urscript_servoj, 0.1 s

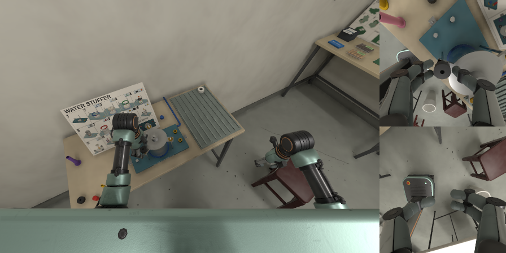R joints -13 31 116 31 -98 99, 351 -347 970, 1 0 -100, 7 -100 0, 26, tips 0 -22 130, 12 21 131, -12 21 131. L joints 4 -1 102 -1 -105 166, 434 229 959, 0 -1 -100, 97 -24 0, 35, tips 0 27 145, 12 -26 147, -12 -26 146. Torso joints 906. Base. Head 0 57. Camera 122 -1 1654, 54 0 -84, 0 -100 0
servoj([-0.2324, 0.5488, 2.0184, 0.5415, -1.7136, 1.7285]) # right
rq_move(202) # right
set_thumb([0.000, -0.022, 0.130]) # right
set_index([0.012, 0.021, 0.131]) # right
set_middle([-0.012, 0.021, 0.131]) # right
servoj([0.0636, -0.0216, 1.7794, -0.0159, -1.8409, 2.8954]) # left
rq_move(184) # left
set_thumb([0.000, 0.027, 0.145]) # left
set_index([0.012, -0.026, 0.147]) # left
set_middle([-0.012, -0.026, 0.146]) # left
set_torso([0.906])
set_base([0.000, 0.000, 0.0000])
set_head([0.0007, 1.0010])

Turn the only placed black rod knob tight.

set_thumb([0.000, -0.023, 0.130]) # right
servoj([0.0647, -0.0231, 1.7790, -0.0181, -1.8428, 2.8557]) # left
rq_move(204) # left
set_thumb([0.000, 0.021, 0.145]) # left
set_index([0.012, -0.021, 0.147]) # left
set_middle([-0.012, -0.021, 0.146]) # left
set_base([0.000, 0.000, -0.0002])
